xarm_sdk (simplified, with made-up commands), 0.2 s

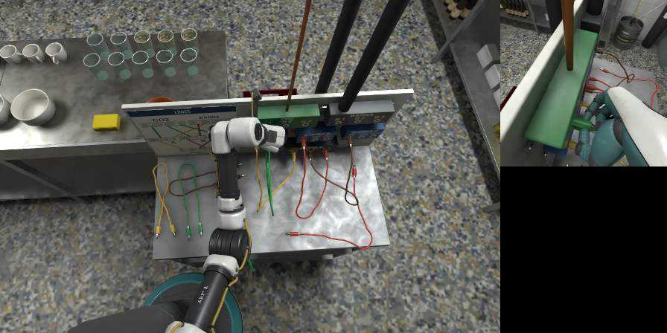R 565 -524 1127, 48 12 -87, -25 -93 -26, 1, tips 16 36 105, 18 59 109, 6 45 63, -10 43 56, -22 42 51. Base. Camera 136 -375 2003, 35 -8 -93, -23 -97 -1
arm.set_servo_cartesian([565.4, -523.5, 1127.4, -163.2, -24.6, -22.0])
arm.set_gripper_position(11)
arm.move_thumb(15.6, 35.7, 105.0)
arm.move_index(18.4, 58.8, 108.6)
arm.move_middle(6.5, 45.1, 62.9)
arm.move_ring(-9.9, 43.4, 56.2)
arm.move_little(-22.4, 42.2, 51.0)
base.move(0.0, 0.0, 0.0)

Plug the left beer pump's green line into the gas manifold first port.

arm.set_servo_cartesian([566.1, -522.2, 1130.0, -163.3, -24.7, -21.7])
arm.set_gripper_position(0)
arm.move_thumb(18.1, 33.7, 105.0)
arm.move_index(18.8, 59.8, 106.1)
arm.move_middle(6.5, 44.0, 70.6)
arm.move_ring(-9.9, 41.8, 60.8)
arm.move_little(-21.4, 40.1, 55.7)
base.move(0.0, -0.1, 0.0)
